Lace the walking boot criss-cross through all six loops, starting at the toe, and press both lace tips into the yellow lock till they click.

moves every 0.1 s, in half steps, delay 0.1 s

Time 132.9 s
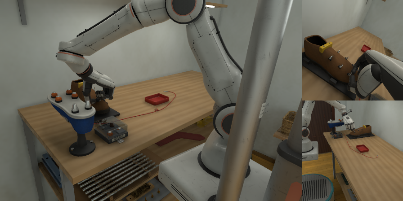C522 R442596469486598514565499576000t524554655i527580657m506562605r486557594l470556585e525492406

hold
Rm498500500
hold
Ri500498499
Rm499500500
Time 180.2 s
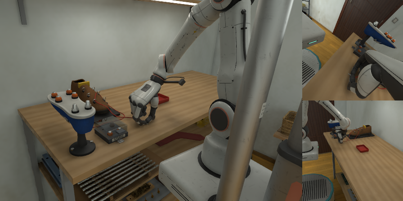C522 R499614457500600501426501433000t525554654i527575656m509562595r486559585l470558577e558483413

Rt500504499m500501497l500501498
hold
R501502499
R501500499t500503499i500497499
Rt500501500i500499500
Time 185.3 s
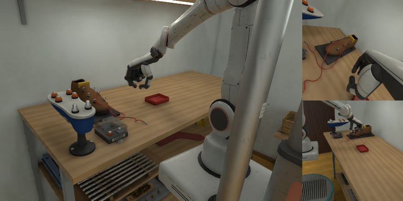C522 R488587494500600503406499533002t524550654i526584656m508562604r486557592l470555584e564480402

R478530464503432500500t500501500i500498499m500500499r500500499l500500499
R476530462501428501500t500499501i501500501m499500502r500500502l500500501
R475530463501426501500
R475532463501426501500
R476532462503428500500
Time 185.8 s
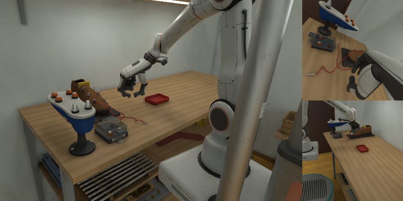C522 R481596484497600507406500466002t524550654i527584657m508561605r486557594l470555584e556483415

R479532465501434499500
R480532469500442500500
R485536478500458500500i499500499m501500500
R494536487499474499500
R499528493499488499500i499500500
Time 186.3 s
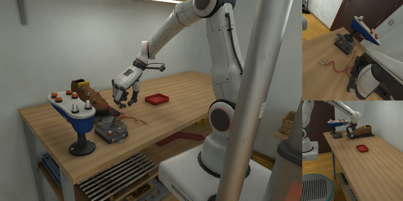C522 R476605477494600507432501427002t524549655i526584656m509561605r486557594l470555584e547488425

R501520499
R501510499
R501502499
hold
hold
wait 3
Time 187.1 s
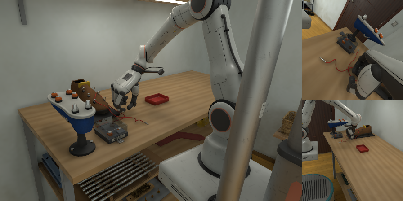C522 R476608477495600506433501426002t524549655i525585657m509561605r486557594l470555584e546489427

R504496499
hold
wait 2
R497504497
R493510493
R491516490500500503500
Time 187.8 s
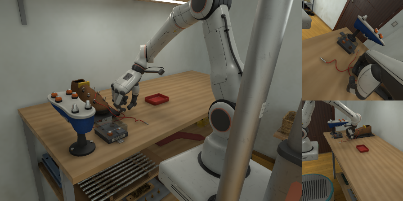C522 R475609477495600506433501426002t524549655i525585657m509561605r486557594l470555584e546489427

R489520488
R492520491
R496518493
R499512496
R501506499
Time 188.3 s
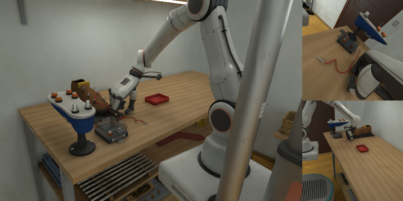C522 R473614474494600506433500426002t524549655i525584657m509561605r486557594l470555584e544490428

R503504500
hold
hold
R503502500t500503500i500498501
Rt500505500i500496501
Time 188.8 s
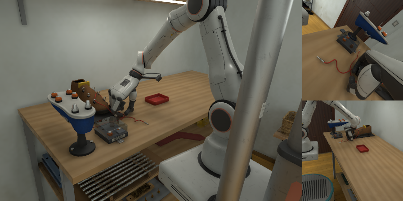C522 R473614474493600506433500426001t524550655i526584656m509561605r486557594l470555584e544490428

hold
Rt500504500i500496501
Rt500503500i500496501
Rt500503500i501496501
Rt500504500i501496501
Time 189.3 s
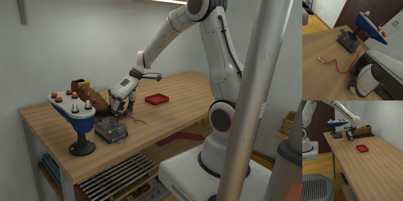C522 R473614474493600506433500426000t525556655i526578656m509561605r486557594l470555584e544490428

Rt500504500i500496500
Rt500504500i500496500
Rt500505500i500496500
Rt500501499i500499500
Rt500504497i500497498m500501498r500500498l501500499
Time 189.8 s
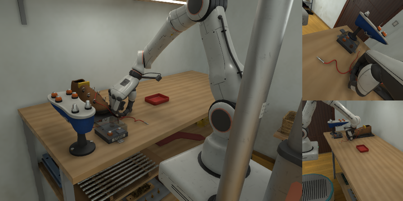C522 R473614474493600506433500426000t524559656i526576657m509561605r486557594l470555584e544490428

Rt501505497i501495498m500499495r500500496l501501496
Rm500500495r500500496
Rm500500495r500500496l501501496
Rm500500495r500500496l501501497
Rm500500496r500501496l500501497
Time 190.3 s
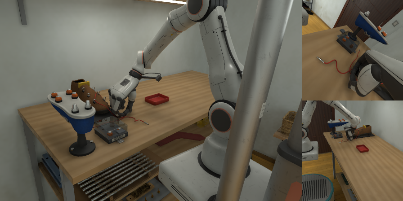C522 R473614474493600506433500426000t524559655i527575657m509562598r486557588l470557579e544490428

Rm500500496r500501496l500501497
Rm500501496r500501496l500501497
R506504503l500501497
R508502506m500501498r499502498
R514500512499502499500r499502498
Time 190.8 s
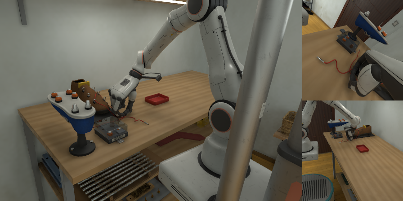C522 R473614475493600506433500426000t524559655i527575657m509563592r486559583l469559574e544490428

R516498515497504497500
R517496519497504497500
R517494522499504499500
R519490524499508499500
R519486526499510499500
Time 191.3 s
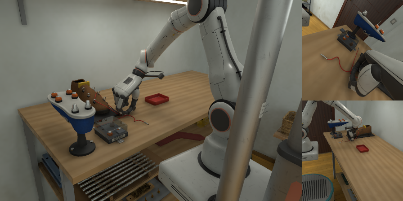C522 R478613481496600504428500430000t524558656i527575657m509563592r486560582l469559574e545491431

R517482531501512499500
R515480532501512499500
R513474529500512500500
R510470526501512501500
R506464522501512501500
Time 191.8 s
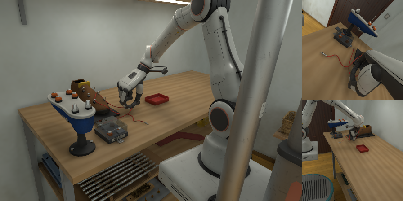C522 R481607488496600505421500438000t524558656i527575657m509563592r486560582l469559574e548490431

R503462516503510500500
R502462514503510500500
R505460514501510501500
R503458516501510501500
R502460514503508500500
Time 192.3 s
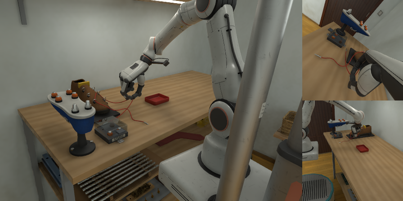C522 R482597493496600507416500446000t524558656i527575657m509563592r486560582l469559574e551488427

R502464511503508500500
R502466511501508501500
R502474509501506501500
R503484506
R503492503500502500500
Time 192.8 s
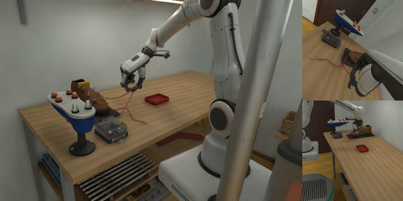C522 R482589496496600508413500451000t524558656i527575657m509563592r486560582l469559574e553487425

hold
R501498499
hold
hold
hold
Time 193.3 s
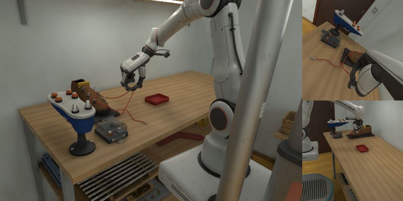C522 R482589497496600508412500452000t524558656i527575657m509563592r486560582l469559574e553487425

hold
hold
hold
hold
hold
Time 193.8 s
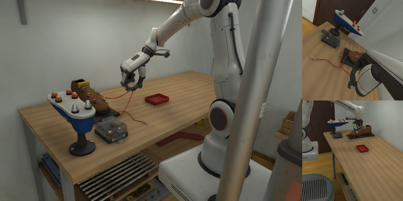C522 R482589497496600508412500452000t524558656i527575657m509563592r486560582l469559574e553487425

R501496501501500501500
R503490506503500503500
R504484513506500503500
R502480517506500503500
R502478520507500505500
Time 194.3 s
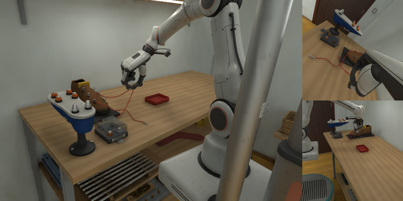C522 R482586499494599511412500452000t524558656i527575657m509563592r486560582l469559574e554486424

R500478521508500503500
R496480522507498502500
R490482525506498503500
R487484528503498503500
R485484528504496502500
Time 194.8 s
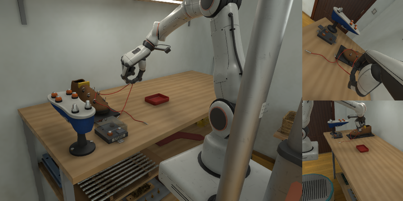C522 R480581507491598516413500451000t524558656i527575657m509563592r486560582l469559574e553487426

R483486529504496502500
R482484527503496503500
R482486527
R479488527503498500500
R479492527503496500500
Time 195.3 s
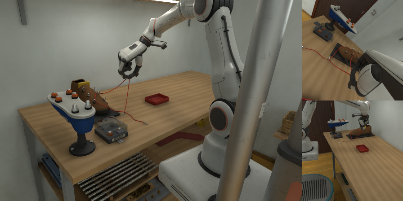C522 R474578515490598518415501448000t524558656i527575657m509563592r486560582l469559574e549491433

R478494526501496501500
R478496526
R475498526501498501500
R476498524
R479498522501498501500
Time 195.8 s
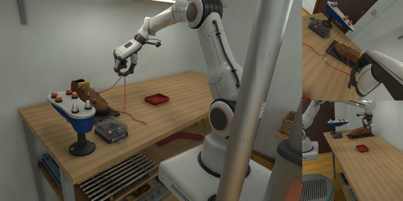C522 R467577522489598518416500445000t524558656i527575657m509563592r486560582l469559574e544497441

R485498513501498501500
R490498509
R497498506
hold
hold
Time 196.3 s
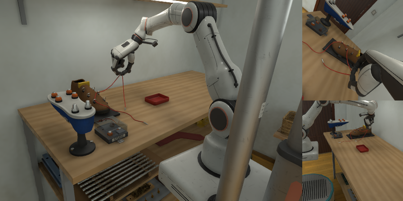C522 R465577525488598518417500445000t524558656i527575657m509563592r486560582l469559574e543500444

hold
hold
hold
hold
hold
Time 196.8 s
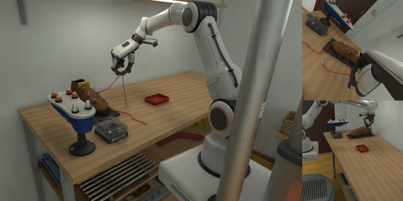C522 R465577525488598518417500445000t524558656i527575657m509563592r486560582l469559574e543500444

hold
hold
hold
hold
hold
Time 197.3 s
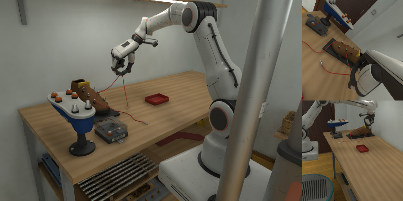C522 R465577525488598518417500445000t524558656i527575657m509563592r486560582l469559574e543500444

hold
hold
hold
hold
hold
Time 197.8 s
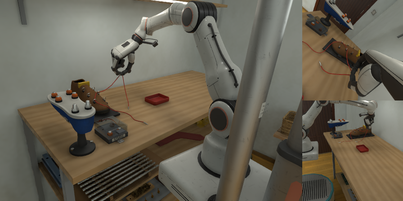C522 R465577525488598518417500445000t524558656i527575657m509563592r486560582l469559574e543500444

hold
hold
hold
hold
hold
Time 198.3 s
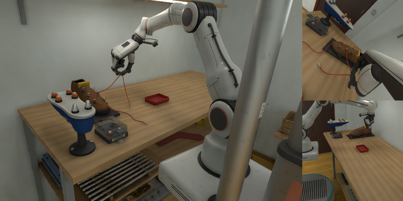C522 R465577525488598518417500445000t524558656i527575657m509563592r486560582l469559574e543500444

hold
hold
hold
R496504501
R490514504499500499500
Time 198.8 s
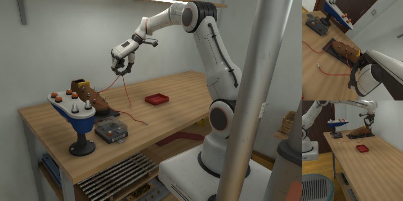C522 R464578525488598518417500445000t524558656i527575657m509563592r486560582l469559574e542500444

R483526508497498497500
R477536513496500498500
R472542517496500498500
R469544517496500498500
R470546514494500497500
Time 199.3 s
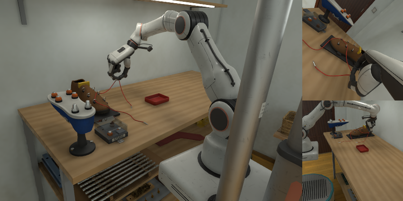C522 R457588529491599514417500444000t524558656i527575657m509563592r486560582l469559574e536509452

R474542513494500497500
R477542510497500497500
R481540506497500497500
R481538503494500497500
R484536503494500497500
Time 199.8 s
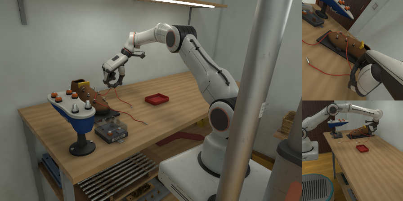C522 R451600531495600508417501444000t524558656i527575657m509563592r486560582l469559574e530522459

R484536503494500497500
R484536503494500497500
R486536502493500495500
R487532501494500497500
R490524501496500498500
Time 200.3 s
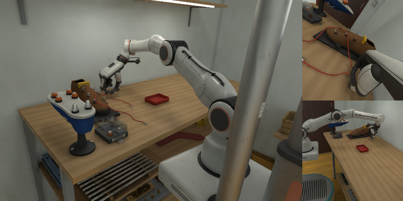C522 R447610532499600502417500444000t524558656i527575657m509563592r486560582l469559574e525536465

R493514501
hold
hold
hold
hold
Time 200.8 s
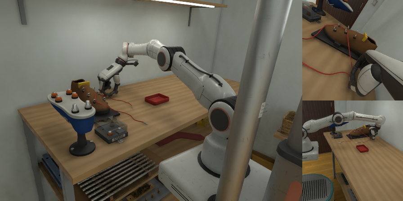C522 R446612532500600501417500444000t524558656i527575657m509563592r486560582l469559574e524540466

hold
hold
Rt500505497i500496498
Rt500500498i500501499m500500503r500499503l501499502
Rt500493499i499507499m500500506r500498509l500500505
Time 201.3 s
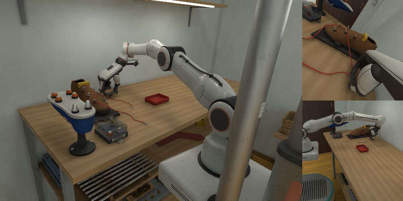C522 R446612532500600501417500444000t524558655i526575657m509563592r486559582l469558574e524540466

Rt500490500i499510500m500499512r500499506l500498505
Rt500491500r500500503
Rm499500507r500500503l500500502
Rl501500502
Rm500500501r500500503l501500502
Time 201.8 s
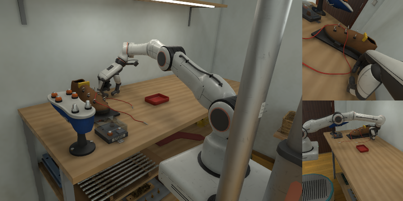C522 R446612532500600501417500444004t524548654i525586657m509562605r486558591l469557581e524540466

Rr500500503l500500502
Rr500499502l500500502
hold
Rl501499501
Rl501499501
Rl501499501
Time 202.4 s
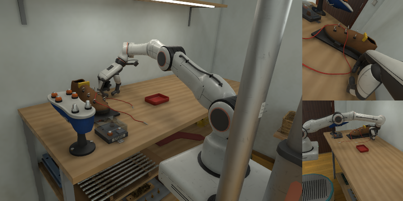C522 R446612532500600501417500444004t524548654i525586657m509562605r486557594l470556584e524540466

hold
hold
R501488499
R503476497500502500500
R506464495
R512458489500504500500
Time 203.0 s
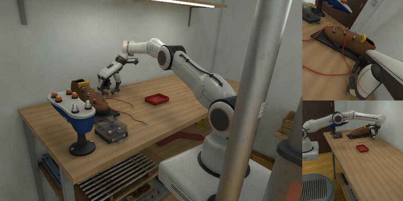C522 R446608532500600501417500445004t524548654i525586657m509562605r486557594l470556584e524537465

R519464480500510500500
R528472469500514500500
R533480462500516500500
R539484457500518500500
R545488451499520501500
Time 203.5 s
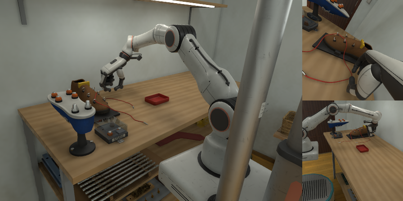C522 R453602523500600501410500456004t524548654i525586657m509562605r486557594l470556584e532514454

R548490449499524501500
R552492442499526499500
R560492432499528499500
R563494429500530500500
R563498432500530500500
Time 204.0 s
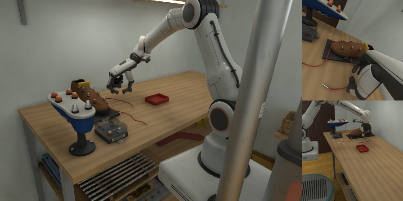C522 R468599507499600502402499481004t524548654i525586657m509562605r486557594l470556584e546493434

R552510444499524499500
R534524463499516499500
R518530478
R508524490499502499500
R501514499
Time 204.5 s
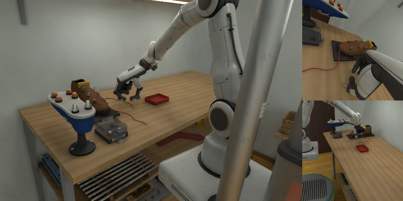C522 R476605498500600501400500495004t524548654i525586657m509562605r486557594l470556584e551487425

R500506500
hold
hold
hold
hold
hold
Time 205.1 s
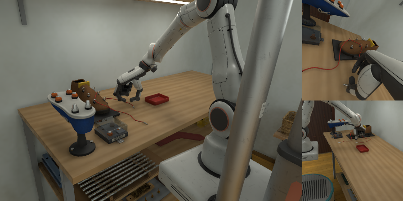C522 R476606498500600501400500495004t524548654i525586657m509562605r486557594l470556584e551488426

hold
hold
hold
hold
hold
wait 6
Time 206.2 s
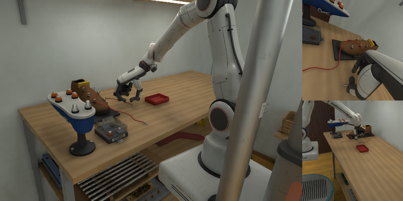C522 R476606498500600501400500495004t524548654i525586657m509562605r486557594l470556584e551488426

hold
hold
hold
hold
hold
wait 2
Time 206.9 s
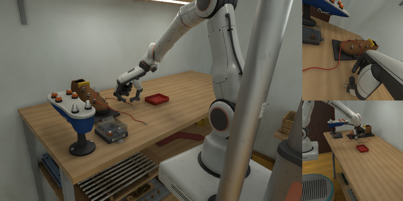C522 R476606498500600501400500495004t524548654i525586657m509562605r486557594l470556584e551488426

hold
hold
hold
hold
hold
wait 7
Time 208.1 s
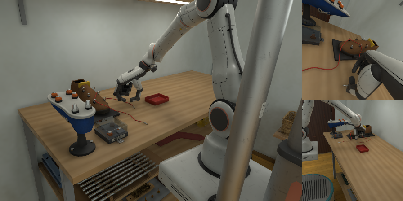C522 R476606498500600501400500495004t524548654i525586657m509562605r486557594l470556584e551488426

hold
hold
hold
hold
hold
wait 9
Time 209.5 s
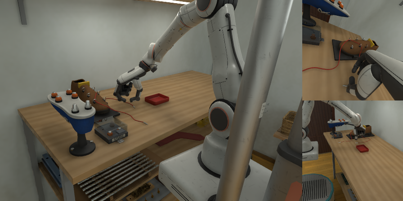C522 R476606498500600501400500495004t524548654i525586657m509562605r486557594l470556584e551488426

hold
hold
hold
hold
hold
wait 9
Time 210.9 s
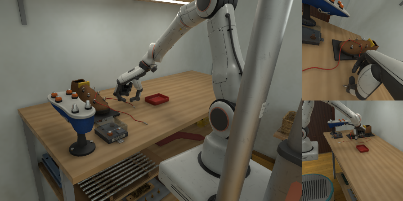C522 R476606498500600501400500495004t524548654i525586657m509562605r486557594l470556584e551488426

hold
hold
hold
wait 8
R507500502500494500500
R512500508500486500500
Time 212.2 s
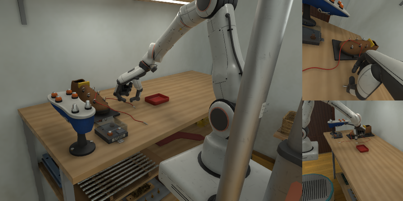C522 R476606498500600501400500494004t524548654i525586657m509562605r486557594l470556584e550488426

R519504515500478500500
R526506520500472500500
R529508523499468499500
R529506523499468499500
R523504517499474499500
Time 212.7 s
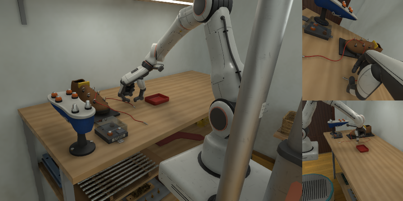C522 R482607503500600501405500470004t524548654i525586657m509562605r486557594l470556584e549493436

R515502511499484499500
R507500505499492499500
hold
hold
hold
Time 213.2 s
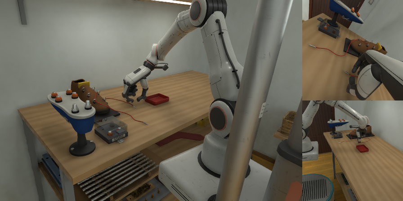C522 R485608505500600500409500459004t524548654i525586657m509562605r486557594l470556584e548495439

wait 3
R497504497
R493510495
R490518492501498499500
R490522492
R492522494
